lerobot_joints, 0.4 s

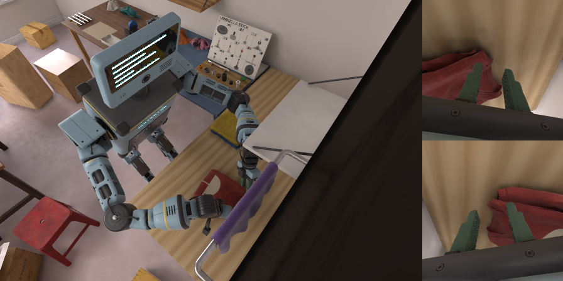R joints 100 25 -72 78 -103 72 -67, 626 -74 848, 18 36 -91, -87 -38 -32, 40. L joints 96 26 -68 82 -108 75 -63, 621 85 845, 20 -35 -91, 89 -32 32, 30. Torso joints 382. Base. Camera 813 -345 1854, -39 43 -81, 77 63 -4
{"right_j1.pos": 99.8, "right_j2.pos": 24.6, "right_j3.pos": -72.1, "right_j4.pos": 77.8, "right_j5.pos": -102.8, "right_j6.pos": 72.4, "right_j7.pos": -67.5, "right_grip.pos": 36, "left_j1.pos": 96.2, "left_j2.pos": 26.1, "left_j3.pos": -67.6, "left_j4.pos": 81.6, "left_j5.pos": -107.8, "left_j6.pos": 74.5, "left_j7.pos": -62.8, "left_grip.pos": 27, "t1.pos": 381.6, "forward.pos": 0.0, "left.pos": 0.0, "turn_left.pos": 0.0}

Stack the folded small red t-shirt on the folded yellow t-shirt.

{"right_j1.pos": 100.1, "right_j2.pos": 26.2, "right_j3.pos": -73.7, "right_j4.pos": 81.9, "right_j5.pos": -105.4, "right_j6.pos": 71.3, "right_j7.pos": -73.9, "right_grip.pos": 56, "left_j1.pos": 96.5, "left_j2.pos": 27.9, "left_j3.pos": -69.3, "left_j4.pos": 85.5, "left_j5.pos": -109.9, "left_j6.pos": 73.5, "left_j7.pos": -70.1, "left_grip.pos": 47, "t1.pos": 381.6, "forward.pos": 0.0, "left.pos": 0.0, "turn_left.pos": 0.0}
